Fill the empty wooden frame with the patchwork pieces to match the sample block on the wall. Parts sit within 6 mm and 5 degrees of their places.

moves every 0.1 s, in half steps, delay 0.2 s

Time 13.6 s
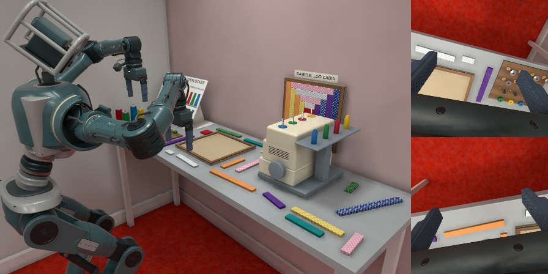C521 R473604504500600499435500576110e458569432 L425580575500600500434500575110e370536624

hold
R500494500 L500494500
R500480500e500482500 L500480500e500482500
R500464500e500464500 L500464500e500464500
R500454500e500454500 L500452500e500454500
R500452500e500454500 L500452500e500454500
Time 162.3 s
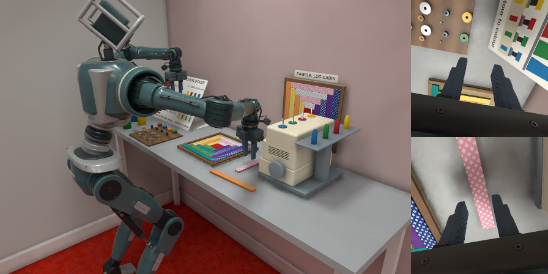C521 R538643550500600500562500422034e506570485 L458600665500600500580500561034e388545692

R487532490
R497524497
R500512500
hold
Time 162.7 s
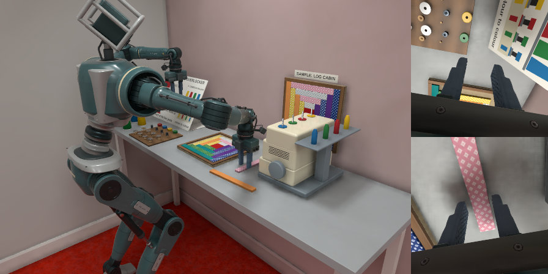C521 R535650548500600500562500422034e505571483 L458600665500600500580500561034e388545692

hold
R500500500500500500466
hold
hold
hold
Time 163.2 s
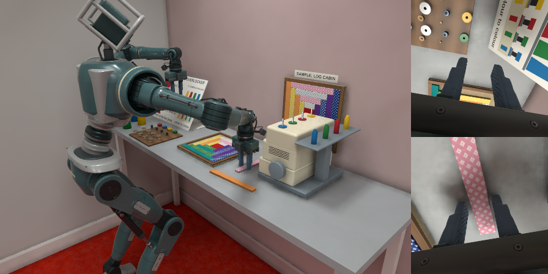C521 R535651548500600500562500422025e505571483 L458600665500600500580500561034e388545692

R500498500
R500486500
R498472504500502500500
R497462518500512500500
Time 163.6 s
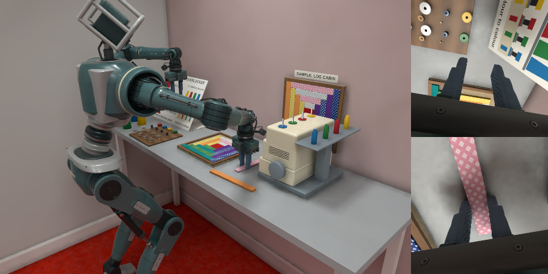C521 R535651548500600500562500422023e505571483 L458600665500600500580500561034e388545692

R495456539500524500500
R492460566500538500500
R488470586500550500500e537508563
R488478599500558500500e540506575
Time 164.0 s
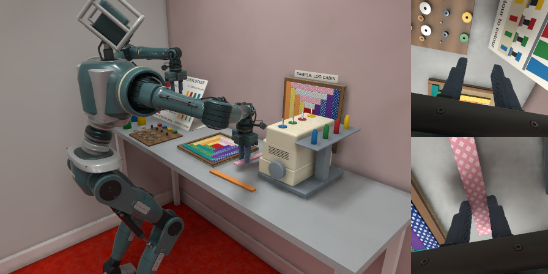C521 R535642554500600500552500414023e507571487 L458600665500600500580500561034e388545692

R487482605500562500500
R488488608500564500500
R488492608503564499500
R486494607503564499500
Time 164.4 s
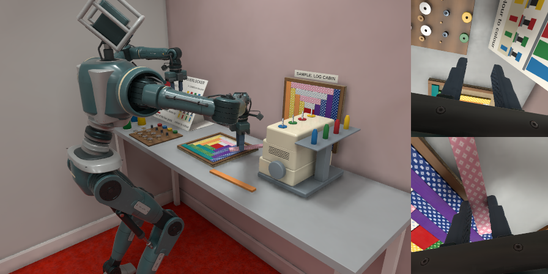C521 R532638575500600500511500401023e516573505 L458600665500600500580500561034e388546692

R484496606500566500500
R482496607500566500500
R478496606501564498500
R477498599503560499500
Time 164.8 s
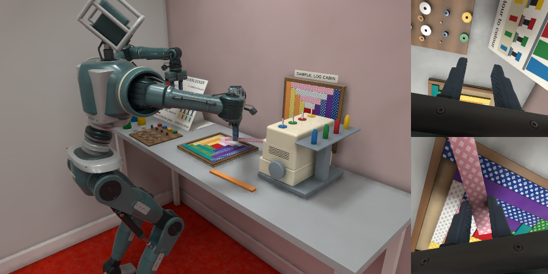C521 R529637596500600500469500405023e518576521 L458600665500600500580500561034e388546692

R478500595503556499500e488502592
R483504584500546500500e483500584
R486506570500532500500e482502570
R492508540503516499500
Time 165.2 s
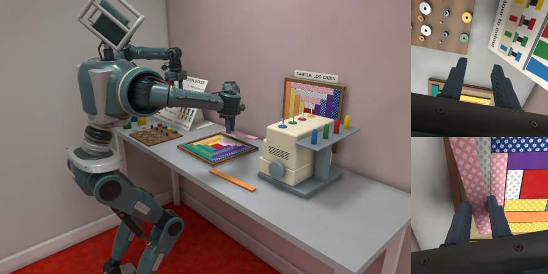C521 R524636620500600500428500431023e516577547 L458600665500600500580500561034e388545692

hold
hold
hold
R498522504497500501500
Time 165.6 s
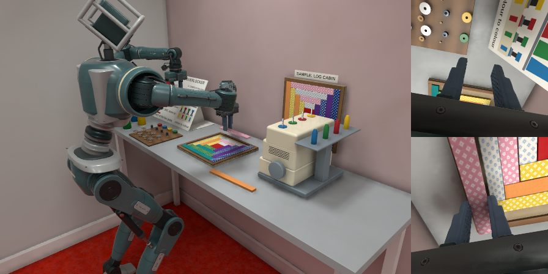C521 R522638627500600500421501439023e515578552 L458600665500600500580500561034e388545692

R500542506
R498542504
R500528500
R500514500
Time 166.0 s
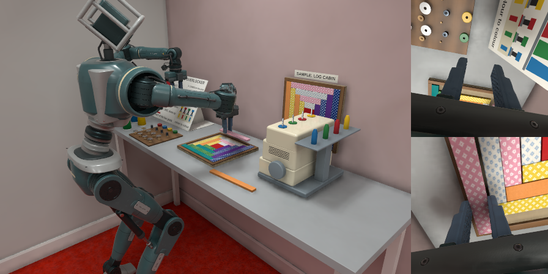C521 R522643628500600499421499439023e513581553 L458600665500600500580500561034e388545692

R501508498
R502504490500502500500
R502504484
hold
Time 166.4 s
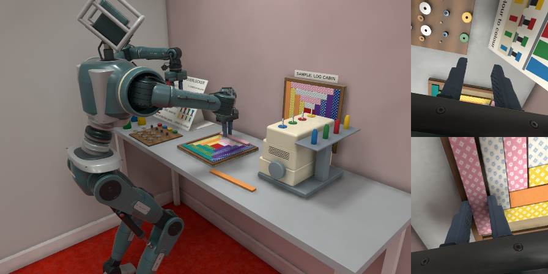C521 R522646628500600499421500439023e513582553 L458600665500600500580500561034e388545692

R502504496499500502500
hold
hold
hold
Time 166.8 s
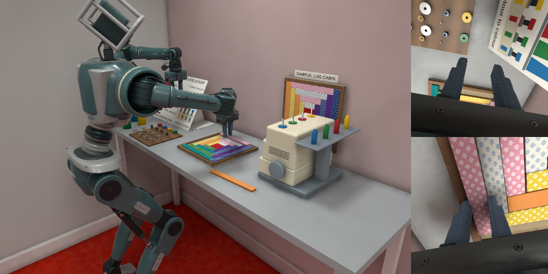C521 R522646626500600499420500439023e514582552 L458600666500600500579500561034e388545692

R500494500500500500500
R498488506
R497486512
R495492517
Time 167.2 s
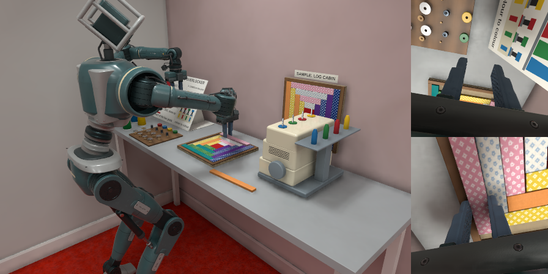C521 R522645626500600499420499439023e514582552 L458600665500600500580500561034e388546692

R499502513503500499500
R500508504
R501508498
R500506496
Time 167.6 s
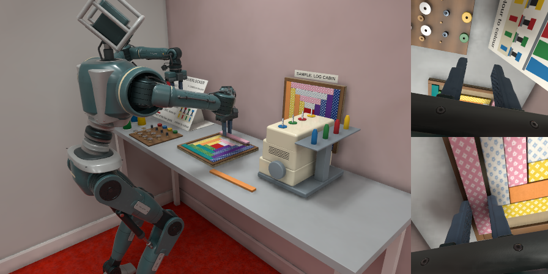C521 R522645629500600500420500439023e513582554 L458600665500600500580500561034e388545692

R502506486
R505506478
R505504483
R502502494
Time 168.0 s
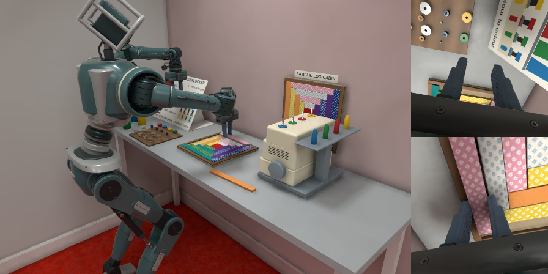C521 R522646627500600500420500439023e513583552 L458600665500600500580500561034e388545692

R502504496497500501500
hold
hold
R500500500500500500500
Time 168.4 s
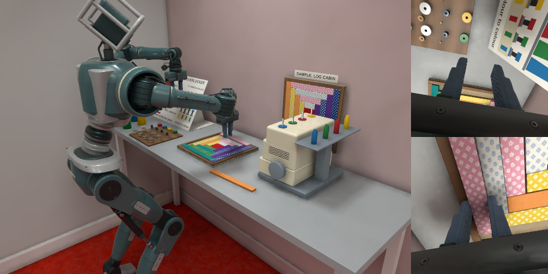C521 R522647626500600501421500439023e514583551 L458600665500600500580500561034e388545692

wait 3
R501500498500500500511
hold
R500500500
hold
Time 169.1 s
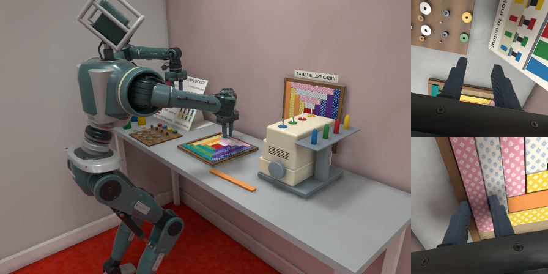C521 R522647626500600501420500439032e514583551 L458600665500600500580500561034e388545692

hold
R500488500
R499476497
R502470479
R506470453
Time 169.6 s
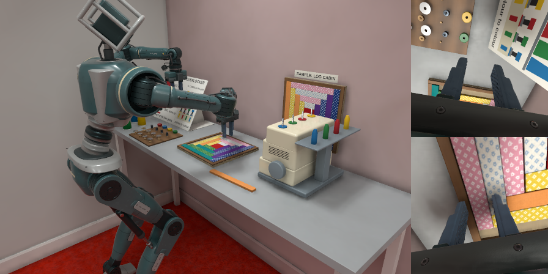C521 R522645626500600501421500439034e514583551 L458600665500600500580500561034e388545692

R506476427500498500500
R504484406
R497492393499496502500
R493496385
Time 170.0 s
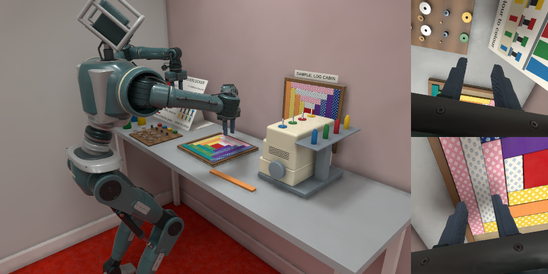C521 R523639611500600501421501439034e518580536 L458600665500600500580500561034e388545692

R489496381498496499500
R489494381e485478384
R487494380499496502500e475474386
R487494380499496502500e465472386
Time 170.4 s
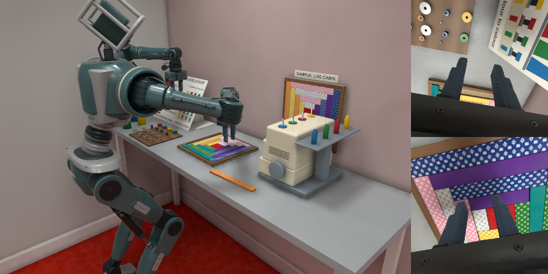C521 R522638589501600501423501437034e517579517 L458600665500600500580500561034e388546692

R486492382499496502500
R486490382
R486488382499498502500
R490486383498496499500
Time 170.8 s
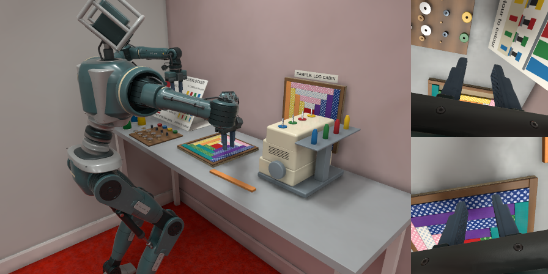C521 R519636564500600501424501435034e510572492 L458600665500600500580500561034e388545692

R492488388498496499500
R492492393
R494500409499498502500
R496508427
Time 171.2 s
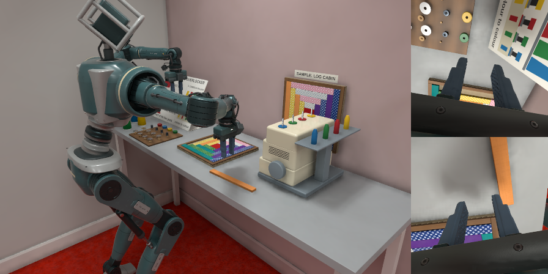C521 R517633536501600500426501433034e489561467 L458600665500600500580500561034e388545692

R499508456
R499504482
hold
hold
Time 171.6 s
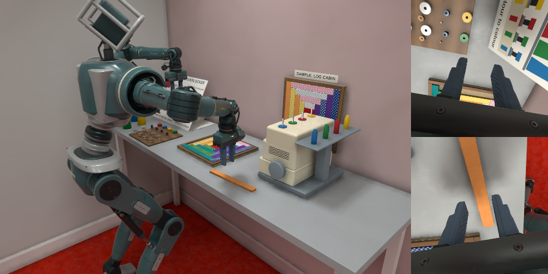C521 R516634525500600500427500432034e482557462 L458600665500600500580500561034e388545692

hold
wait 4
R492520514
R482538527
R477544529
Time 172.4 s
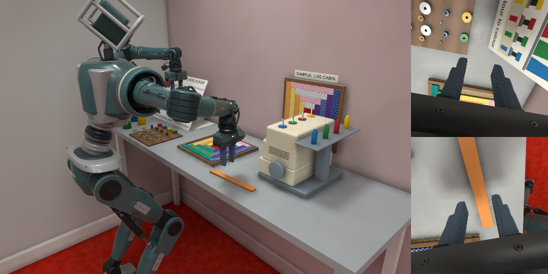C521 R516634525500600500426500432034e481557462 L458600665500600500580500561034e388545692

R478544528
R479544526
R480540522
R488530513
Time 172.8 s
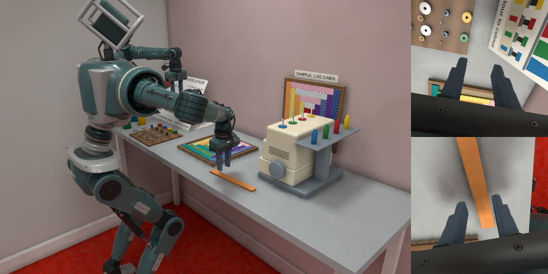C521 R511644532500600500426500432034e489561466 L458600665500600500580500561034e388545692

R497522503
R500512500
hold
hold
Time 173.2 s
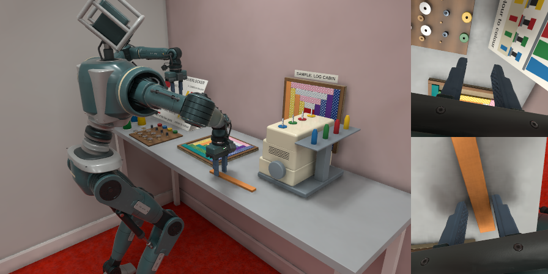C521 R509650534500600500426500432034e491563468 L458600665500600500580500561034e388545692

hold
R502500501500500500466
hold
R500500500
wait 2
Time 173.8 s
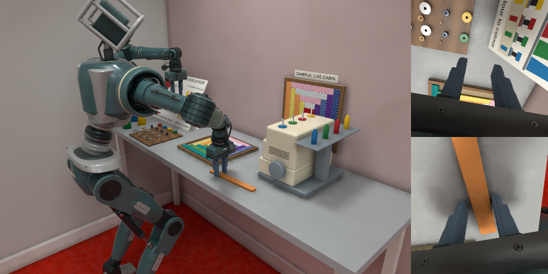C521 R509650534500600500426500432034e491563468 L458600665500600500580500561034e388545692

hold
hold
hold
hold
hold
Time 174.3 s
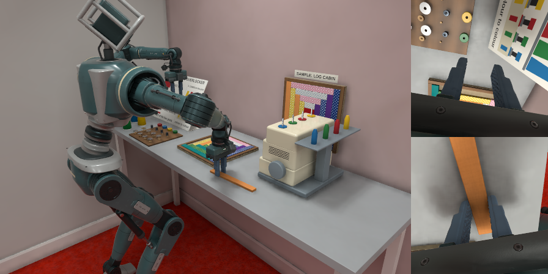C521 R509650534500600500426500432023e491563468 L458600665500600500580500561034e388545692

R500492500
R500480500
R490466504500494500500
R474456511500486500500
R464456529500474500500
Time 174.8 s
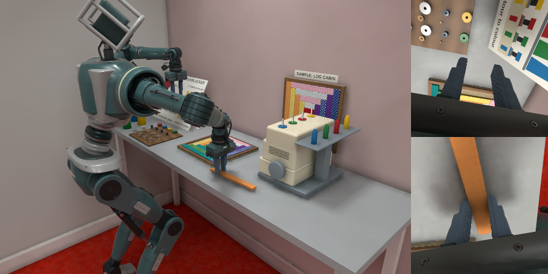C521 R508646534500600500428500431023e490562467 L458600665500600500580500561034e388545692

R456462560500460500500
R453472589500450500500
R452478606498446499500e585548589
R454484611498444499500e586550611
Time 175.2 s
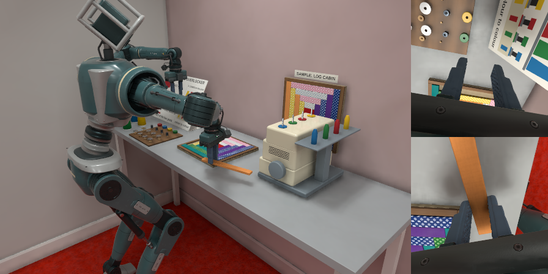C521 R501639544500600500444500417023e492563469 L458600665500600500580500561034e388545692

R459488615500442500500e577546627
R462496618499442502500
R468498621500442500500
R472500620502442501500
